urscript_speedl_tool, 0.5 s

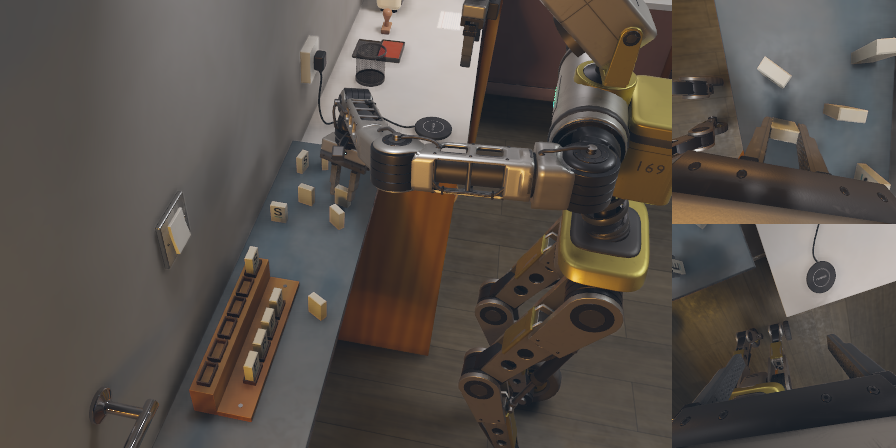R 295 701 1310, 0 100 0, 31 0 95, 110. L 20 946 1116, -11 98 -18, -85 0 53, 32. Camera 983, 0 68 73, 100 -1 0

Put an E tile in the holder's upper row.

speedl(in_tool([0.000, 0.000, 0.000, 0.00, 0.00, 0.00]), a=5) # right
rq_move(0) # right
speedl(in_tool([0.053, -0.008, -0.093, -0.01, 0.00, 0.05]), a=5) # left
rq_move(200) # left
